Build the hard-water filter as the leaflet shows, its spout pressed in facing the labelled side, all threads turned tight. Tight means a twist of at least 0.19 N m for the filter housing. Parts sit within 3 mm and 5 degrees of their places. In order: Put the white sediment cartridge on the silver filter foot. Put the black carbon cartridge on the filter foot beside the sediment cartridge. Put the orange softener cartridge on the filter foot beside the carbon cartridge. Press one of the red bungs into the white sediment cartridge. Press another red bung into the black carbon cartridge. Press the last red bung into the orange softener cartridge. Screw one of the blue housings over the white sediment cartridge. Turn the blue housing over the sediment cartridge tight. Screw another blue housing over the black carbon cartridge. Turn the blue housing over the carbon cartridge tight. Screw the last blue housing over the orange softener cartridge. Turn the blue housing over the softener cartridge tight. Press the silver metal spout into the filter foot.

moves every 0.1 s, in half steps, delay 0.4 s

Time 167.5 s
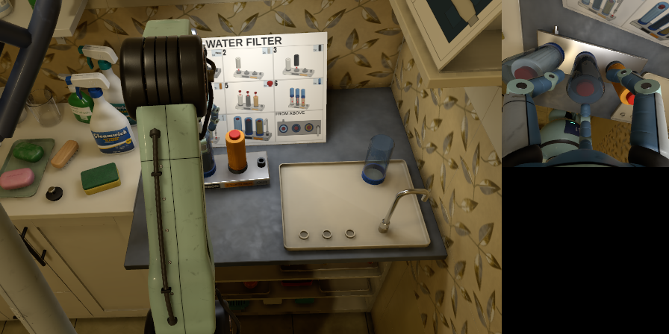C550 R463687433500600499598500479072t500456646i538522646m462522647e474584358

R592474497500424500500
R601486498500424500500
R603492497499426498500
R603498497499426498500
R602500495499426498500
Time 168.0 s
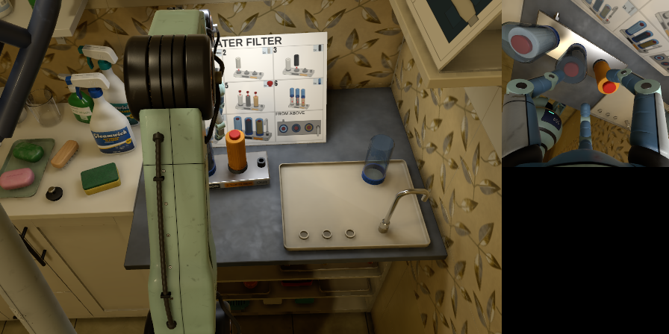C550 R476676433500600500598500520072t500456646i538522646m462522647e480580353

R602502495499426498500
R604504494499424498500
R602506495500424500500
R602508495500422500500
R603508497499422498500
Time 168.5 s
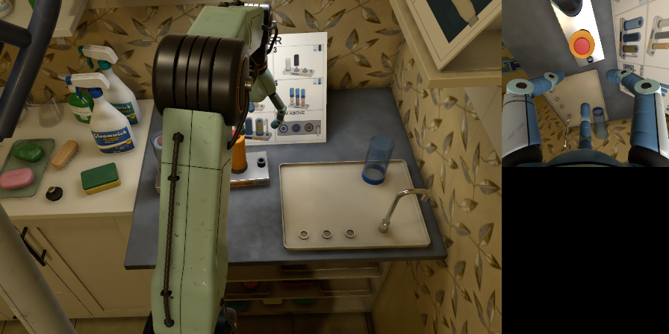C550 R501675433499600500567500574072t500456646i538522646m462522647e488581353

R603508497499422498500
R600506496501424497500
R602506495501424497500
R602506495499424498500
R600506496500424500500
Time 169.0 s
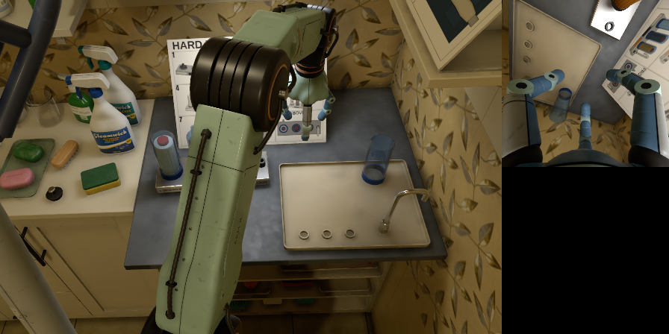C550 R533676431499600499492501600072t500456646i538522646m462522647e501587357

R598508495500428500500
R589508495501434497500
R564508498501450497500
R542508500499468498500
R520506499500484500500
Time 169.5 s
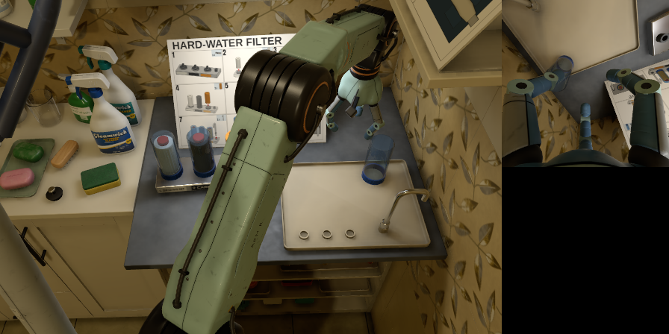C550 R561678430499600500428500569072t500456646i538522646m462522647e515598361

R506502499
hold
hold
hold
hold
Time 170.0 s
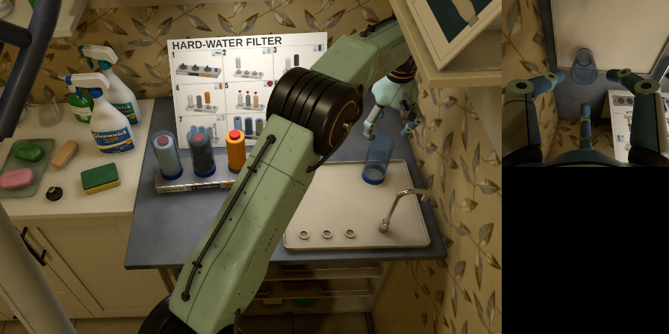C550 R574680430499600500409500542072t500456646i538522646m462522647e521604362

R501500502
R499502503
hold
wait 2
R502512499
R501528497
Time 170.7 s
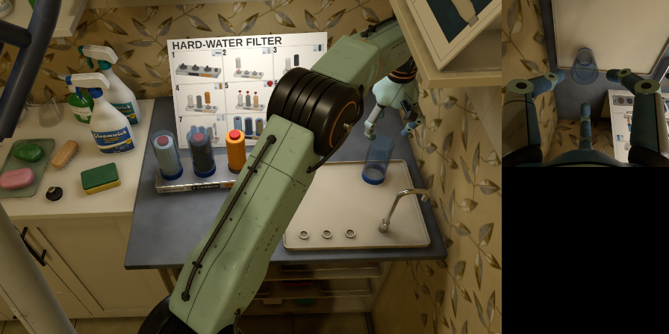C550 R574680430500600500409500542072t500456646i538522646m462522647e521604362

R501546497
R501554497
R502550499
R500534500
R500518500
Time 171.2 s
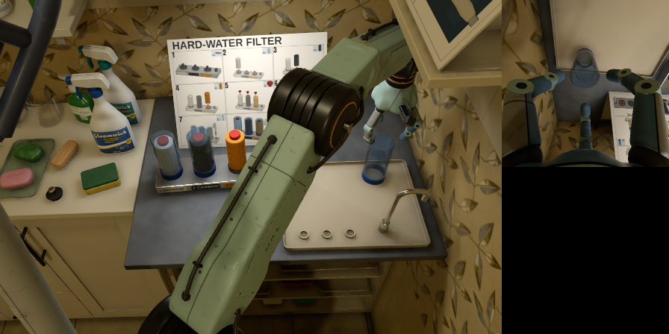C550 R574684429500600500409500542072t500456646i538522646m462522647e522604363

hold
hold
hold
Rt500505500i496498500m504498500
hold
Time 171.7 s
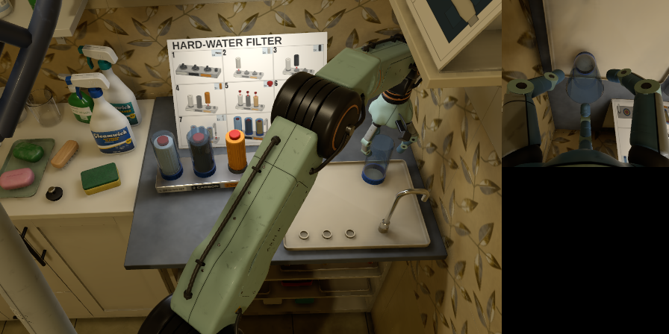C550 R574694429500600500409500542072t500456646i538522646m462522647e523607364

Ri496498500m504498500
R500502500t500504500i496498500m504497500
Rt500504500i496498500m504497500
Rt500504500i496498500m504497500
Rt500499500i496497500m501499500
Ri496497500m500500499
Rt500505499i495497499m507496498
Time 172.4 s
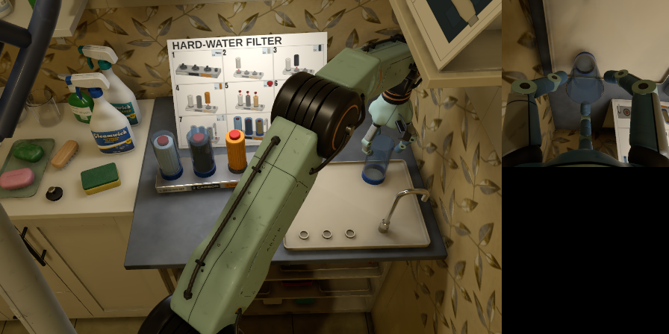C550 R574694429500600500409500542062t500461646i534520646m466520647e523607364

Rt500515496i484491494m518490494
Rt500522493i475486489m527485489
Rt500522492i473484487m528484487
R499492498i473485487
R495478498500498500500t500521493
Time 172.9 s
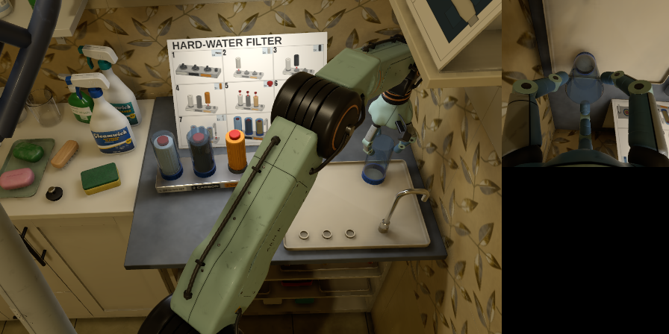C550 R574694429500600500409500542056t500463646i530517647m468518646e523607364

R481462498500492500500
R461446497500484500500
R442436495500476500500
R427436496500472500500
R419442497500470500500
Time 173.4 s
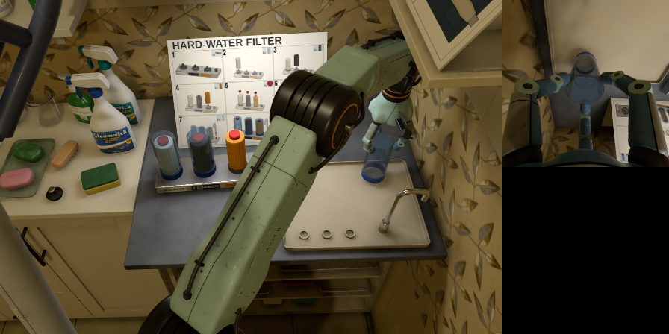C550 R572690429500600500408500539053t500465646i529517646m470517646e521604363

R414446502498470501500
R412450507498470501500
R410454511500470500500
R407456510500470500500
R410456511498470501500
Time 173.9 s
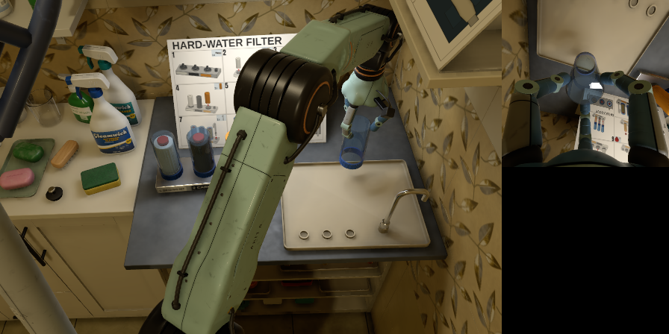C550 R555675428500600501401500517053t500465646i529517646m470517646e511592357

R410456512499470503500
R410458511499470503500m528485488
R407458510498470501500
R409458509500472500500
R405462511501470502500
